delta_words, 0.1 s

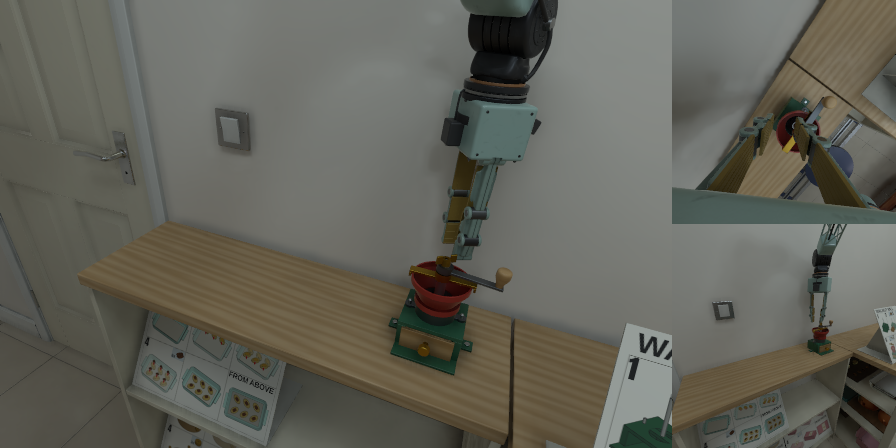R 231 344 583, -1 100 -1, 7 -1 -100, 43. Camera 1395, 2 49 87, 100 -5 0

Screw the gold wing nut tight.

R up 1 near 25 tipaway 1 cw 1 tipright 1 open 1
